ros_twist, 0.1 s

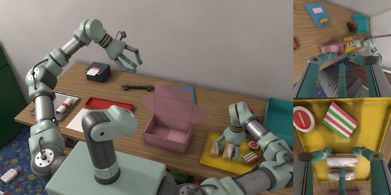R 533 -302 25, 0 0 -100, -83 55 0, 62, tips 0 -39 146, 34 20 147, -34 20 147. L 584 156 366, 18 -67 -72, 31 -65 69, 30, tips 0 23 147, 20 -12 147, -20 -11 146. Base. Camera -327 -280 1017, 71 31 -64, 36 -93 -5

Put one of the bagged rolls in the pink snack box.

right_twist: {linear: {x: 0.000, y: 0.000, z: 0.000}, angular: {x: 0.00, y: 0.00, z: 0.00}}
right_gripper: {position: 0.060}
right_thumb: {thumb_x: 0.000, thumb_y: 0.018, thumb_z: -0.001}
right_index: {index_x: -0.013, index_y: -0.009, index_z: -0.003}
right_middle: {middle_x: 0.014, middle_y: -0.010, middle_z: -0.003}
left_twist: {linear: {x: 0.000, y: 0.000, z: 0.000}, angular: {x: 0.00, y: 0.00, z: 0.00}}
left_gripper: {position: 0.030}
left_thumb: {thumb_x: 0.000, thumb_y: 0.000, thumb_z: 0.000}
left_index: {index_x: 0.000, index_y: 0.000, index_z: 0.000}
left_middle: {middle_x: 0.000, middle_y: 0.000, middle_z: 0.000}
cmd_vel: {linear: {x: 0.000, y: 0.000}, angular: {z: 0.00}}
